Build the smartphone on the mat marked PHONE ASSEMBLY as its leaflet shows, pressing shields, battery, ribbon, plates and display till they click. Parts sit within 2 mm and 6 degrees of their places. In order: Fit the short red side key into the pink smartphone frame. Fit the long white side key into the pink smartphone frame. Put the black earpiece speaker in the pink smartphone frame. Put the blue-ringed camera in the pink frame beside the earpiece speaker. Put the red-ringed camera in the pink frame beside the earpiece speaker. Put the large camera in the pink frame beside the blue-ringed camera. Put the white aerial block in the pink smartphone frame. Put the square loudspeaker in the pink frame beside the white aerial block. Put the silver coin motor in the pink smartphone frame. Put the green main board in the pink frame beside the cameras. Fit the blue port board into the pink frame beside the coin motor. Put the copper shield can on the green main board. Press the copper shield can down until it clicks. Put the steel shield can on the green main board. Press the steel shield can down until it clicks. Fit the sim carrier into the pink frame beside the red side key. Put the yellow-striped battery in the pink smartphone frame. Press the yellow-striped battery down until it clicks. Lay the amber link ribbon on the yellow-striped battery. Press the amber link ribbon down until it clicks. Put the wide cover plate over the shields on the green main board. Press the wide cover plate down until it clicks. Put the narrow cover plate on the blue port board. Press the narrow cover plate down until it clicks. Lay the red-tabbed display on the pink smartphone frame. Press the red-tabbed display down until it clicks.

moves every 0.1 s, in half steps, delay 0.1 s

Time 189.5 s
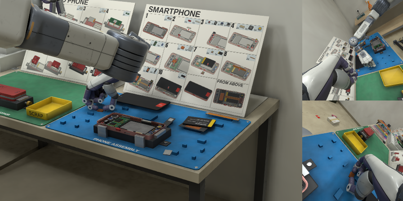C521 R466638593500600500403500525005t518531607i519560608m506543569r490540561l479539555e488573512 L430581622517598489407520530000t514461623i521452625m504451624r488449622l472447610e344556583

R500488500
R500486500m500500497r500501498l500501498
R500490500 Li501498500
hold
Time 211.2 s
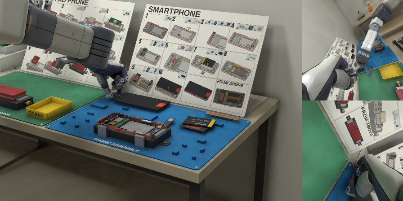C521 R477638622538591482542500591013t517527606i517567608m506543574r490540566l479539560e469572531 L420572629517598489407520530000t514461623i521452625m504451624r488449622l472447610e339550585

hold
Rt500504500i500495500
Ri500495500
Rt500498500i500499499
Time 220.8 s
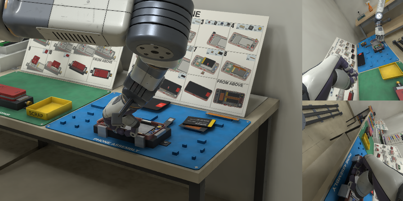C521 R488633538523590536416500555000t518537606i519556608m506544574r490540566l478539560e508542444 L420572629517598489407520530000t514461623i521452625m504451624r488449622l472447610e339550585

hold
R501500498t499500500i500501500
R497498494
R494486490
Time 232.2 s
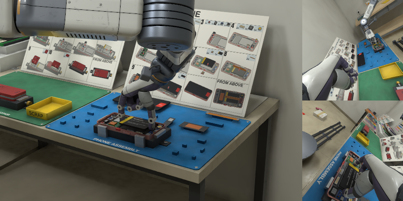C521 R494627547499600501416499554051t515503625i515593626m506545563r490543556l478542551e510544464 L420572629517598489407520530000t514461623i521452625m504451624r488449622l472447610e339550585

R500496500t500499500i500501500 Li500498500
R500492500t500499500i500502500
R500488500
R502488501t500509501i500492501m500499511r500497510l501497508
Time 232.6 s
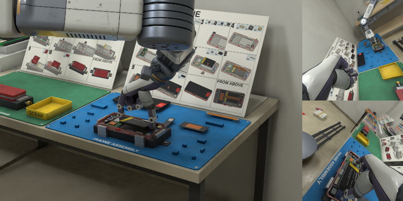C521 R494626547499600501416499554054t515501624i515594625m506545563r490543556l478542551e510544464 L420572629517598489407520530000t514461623i521452625m504451624r488449622l472447610e339550585

R503494506t501529498i501471499m500499509r500497508l501498507
R505498512498500499500t503547491i504454492m500500503r500499503l501499503
Rt500494497i500503494m500500503r500500503l500500503
Rt499480494i498520493
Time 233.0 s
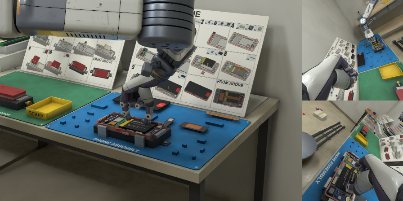C521 R495625549500600500416500554001t517535621i518558622m506544570r490541562l479540557e510544465 L420572629517598489407520530000t514461623i521452625m504451624r488449622l472447610e339550585

R500500500i497523494
Rt499492494i499505492 Li501498500
Rt500503491i500498493
Rt501505491i501496493
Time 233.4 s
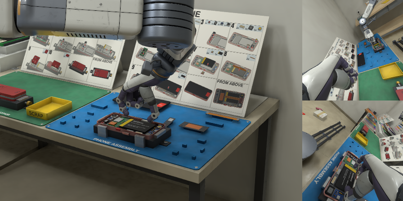C521 R495625549500600500416500554037t515511615i515581613m506543574r490541566l479539560e510544465 L420572629517598489407520530000t514461623i522452625m504451624r488449622l472447610e339550585

Rt501507492i501495495 Li500498500
Ri501495497
Rt500504498i500496499
Rt500505499i500495500
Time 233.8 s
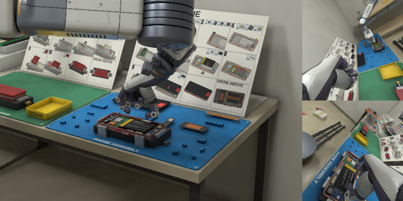C521 R495625549500600500416500554027t516517607i516576608m506543574r490541566l479539560e510544465 L420572629517598489407520530000t514461623i521452625m504451624r488449622l472447610e339550585

Ri501495500
Rt501504500i501495500
Ri501495500
Ri500495500
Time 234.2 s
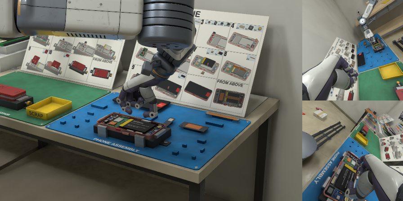C521 R495625549500600500416500554019t517522606i517570608m506543574r490541566l479539560e510544465 L420572629517598489407520530000t514461623i521452625m504451624r488449622l472447610e339550585

Rt500502500i500495500
Rt500503500i500495500
Rt500504500i500495500
Rt501504500i501495500
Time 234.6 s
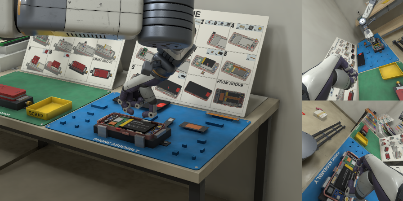C521 R495625549500600500416500554013t517525607i518564608m506543574r490541566l479539560e510544465 L420572629517598489407520530000t514461623i521452625m504451624r488449622l472447610e339550585

Rt501504500i501495500
Rt500504500i500495500
Rt500504500i501495500
Rt500504500i501495500
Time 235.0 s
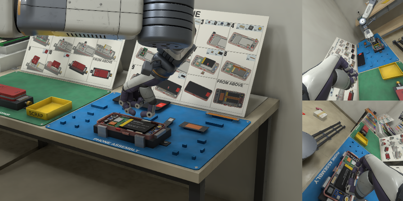C521 R495625549500600500416500554004t518531607i518557608m506543574r490541566l479539560e510544465 L420572629517598489407520530000t514461623i521452625m504451624r488449622l472447610e339550585

Rt500504500i501495500
Rt500504500i500495500
Rt500504500
Rt500504499
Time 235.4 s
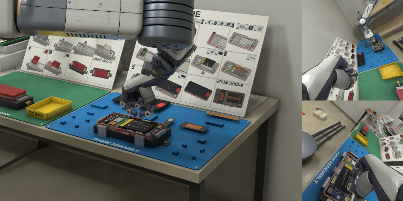C521 R495625549500600500416500554000t518535607i519552608m506543574r490541566l479539560e510544465 L420572629517598489407520530000t514461623i521452625m504451624r488449622l472447610e339550585

Rt500504499
Rt500504500
Rt500504500 Li501497500
R500502500t500505500
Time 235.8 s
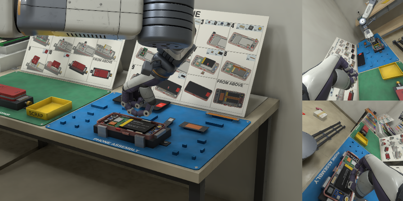C521 R495625549500600500416500554000t518539607i519551609m506543574r490541566l479539560e510544465 L420572629517598489407520530000t514461623i521452625m504451624r488449622l472447610e339550585

R500522500t501502498i501497497m500500498r500500498l500500498
R500544500i501497497m500500497r500500497
R500540500t500501498m500500497l501500497
R500522500t500502499i500497499m500500497r500500497
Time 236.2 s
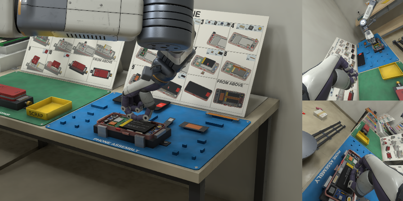C521 R495632549500600500416500554000t518540606i520551607m506543571r490541563l479539558e510546468 L420572629517598489407520530000t514461623i522452625m504451624r488449622l472447610e339550585

R500512500m500500497l500501498
R501514498t500503499i500497499m500500498
R503518499t501506497i501495498m500500498r499501498l500501498 Li500498500
R503522499m500500497r499501498l500501498
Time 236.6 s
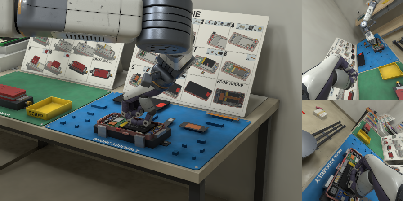C521 R495632549500600500416500554000t517539606i519550606m506544569r490541561l478540556e510547468 L419572628517598489407520530000t514461623i522452625m504451624r488449622l472447610e339550585

R503522499i501496499r500500497l500501498
Rt500505498m500500497r500501497l500501498
R502512496t500505499l500501498
R502502496i500497500m500501498
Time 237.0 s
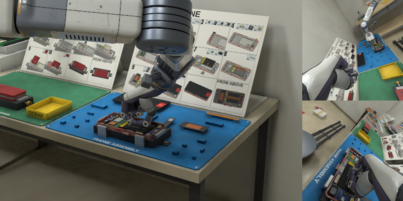C521 R495632549500600501416499554000t518540605i520550606m506544565r490542558l478541553e510547468 L419572628518598489407520530000t514461623i521452625m504451624r488449622l472447610e339550585

R502494496r500501499
R502488496
R501482498t501504498
R500480500
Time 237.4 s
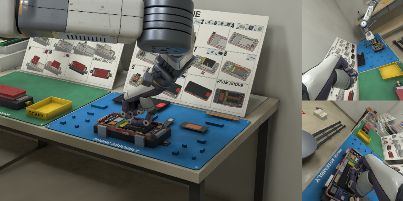C521 R495631549500600500416500554000t517540606i520551608m506545564r490543557l478542552e510546467 L420572629517598489407520530000t514461623i521452625m504451624r488449622l472447610e339550585

R499486502
Rl501499500
R500500500
Rt500502499i499498499m500500501
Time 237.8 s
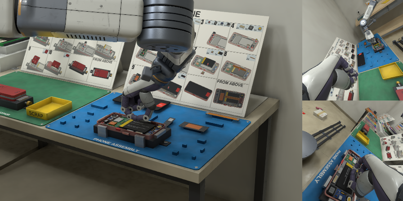C521 R495628549500600500416500554000t518540606i520551608m506545564r490543557l478541552e510545466 L420572629517598489407520530000t514461623i521452625m504451624r488449622l472447610e339550585

R500502500m500500502r500499502l500500501
R500510500i500499499m500499503r500499503l500499502
R500520500t500502499
R500520500m500500502
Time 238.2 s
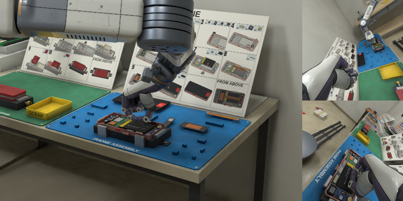C521 R495631549500600500416500554000t517540606i519551608m506544566r490542559l478540554e510546467 L420572629517598489407520530000t514461623i521452625m504451624r488449622l472447610e339550585

R500514500t500501499r500500501l501500501
R500514500m500500501
R500518500m500500501e500498509
R501522498t501503499i501498500
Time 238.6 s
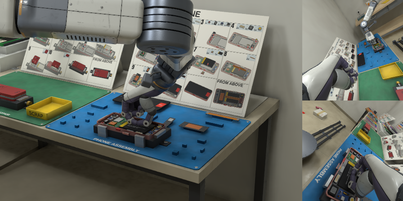C521 R495632549500600501416500554000t517539605i520551606m506544568r490542560l479540555e510547468 L420572628517598489407520530000t514461623i521452625m504451624r488449622l472447610e339550585

R501528498t501504499i501497500m500500499r500500499l500500499
R502528496i500497500m500500498r500500498
Rl500501498
R503514495m500501498
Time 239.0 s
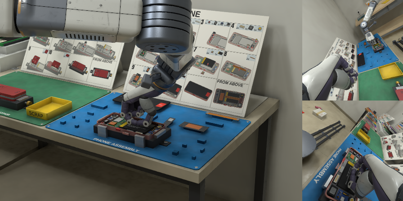C521 R495633550500600501416499554000t517539604i520550605m507544566r490542559l479541553e510546469 L419572628518598489407520530000t514461623i521452625m504451624r488449622l472447610e339550585

R503502495r499501499
R502494496
R501488498
R501482498
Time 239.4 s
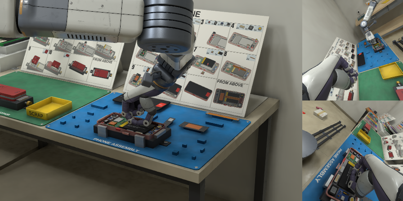C521 R495631549500600500416500554000t517540606i519550607m507545565r490542558l478541552e510546467 L420572629517598489407520530000t514461623i521452625m504451624r488449622l472447610e339550585

R500480500
R500486500
hold
hold
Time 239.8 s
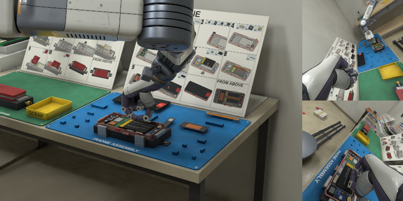C521 R495628549500600500416500554000t517540606i519550607m507545565r489542558l478541552e510545466 L420572629517598489407520530000t514461623i521452625m504451624r488449622l472447610e339550585

Rt500503499i500498499
R502500501500502500500t500502499m500499501
R510494507500510500500t500500499i500502500m500500502r500499502l501500501 Li500497500
R524488515500522500500t500495500i499508500m500498504r500500502l500500502
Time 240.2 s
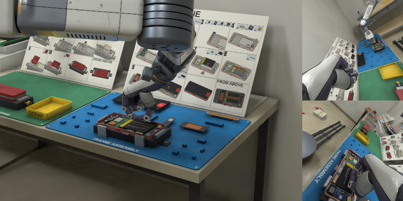C521 R496628550500600500417500556000t517539606i519551607m507544566r490542558l478541553e510545466 L420572629517598489407520530000t514461623i521452625m504451624r488449622l472447610e339550585

R538488523500534500500t501491502i499512500m500498505r500499504l501498505
R547492530499542502500t500492501i498510501m500500506l500499503
R551494532497546501500m500501505
R551496532498548499500r500500502l500500502
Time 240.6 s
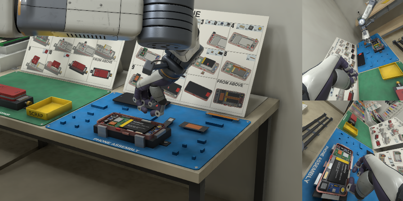C521 R505626555499600499437500578007t517531607i518563608m507543573r490541562l478540556e510544466 L420572629517598489407520530000t514461623i521452625m504451624r488449622l472447610e339550585

R552498535498548499500
R552498535500548500500r500500502e501492519
R553500533500548500500r500500502l500500501
R553500533498546499500
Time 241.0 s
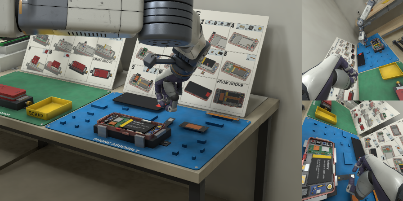C521 R517625563498600498469501595008t517530607i518564608m507544574r490541564l478540559e510543469 L420572629517598489407520530000t514461623i521452625m504451624r488449622l472447610e339550585

R551502532496546498500r500499501
R551502532499548497500
R551506532499548497500r500499501l501499501
R553506533498548499500
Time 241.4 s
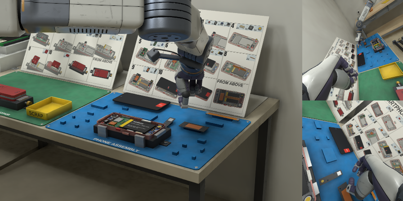C521 R528626569498600497504503600008t517530607i518564608m507544574r490540566l478539559e510542476 L420572629517598489407520530000t514461623i521452625m504451624r488449622l472447610e339550585

R552510535498548499500e493488551
R550512534496548498500e490490556
R550516534496546498500e487498559
R549522531497544496500e486514560
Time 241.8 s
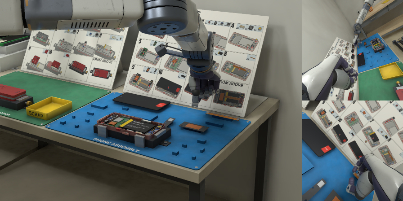C521 R539629577497600496538505592008t517530607i518564608m507544574r490540566l479539560e508541487 L420572629517598489407520530000t514461623i521452625m504451624r488449622l472447610e339550585

R537530524499534497500
R522536514498522499500
R511526506
R504510502
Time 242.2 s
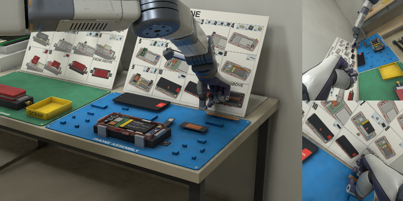C521 R544635580497600495554506584008t517530607i518564608m507544574r490540566l479539560e505545495 L420572629517598489407520530000t514461623i521452625m504451624r488449622l472447610e339550585

R500502500501500498500
hold
hold
R500506496504502497500
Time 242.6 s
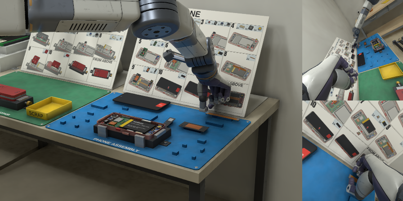C521 R544635580498600496554505584008t517530607i518564608m507544574r490540566l479539560e505545495 L420572629517598489407520530000t514461623i521452625m504451624r488449622l472447610e339550585

R498510495508502493500
R499510497507500495500e503508486
R498510499e501514494
R501510498e499510497
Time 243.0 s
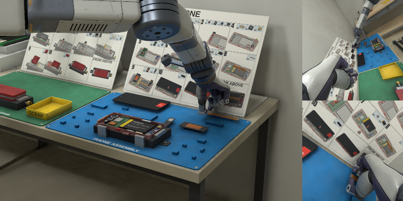C521 R544637580501600500555500584008t517530607i518564608m507544574r490540566l479539560e506546493 L420572629517598489407520530000t514461623i521452625m504451624r488449622l472447610e339550585

Li501498500
R500502500
hold
Rt501505500i501495500
hold
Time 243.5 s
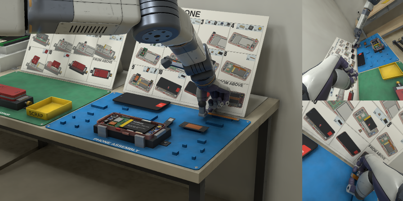C521 R544638580501600500555500584007t517531607i518563608m507544574r490540566l479539560e506547493 L420572629517598489407520530000t514461623i522452625m504451624r488449622l472447610e339550585

Rt500504500i501495500
Ri500495500
Ri500495500
Rt500498499i500498499
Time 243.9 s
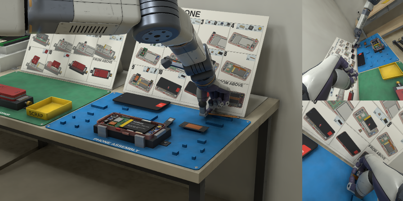C521 R544638580501600500555500584001t517535607i518557609m507544574r490540566l479539560e506547493 L420572629517598489407520530000t514461623i522452625m504451624r488449622l472447610e339550585

Rt501501498i501497497m500500499r500500499l500500499
Rt501504497i501496497m500500497r500500497l501500497
Rt501506497i501495497
Rm500500497r500500497l501501497
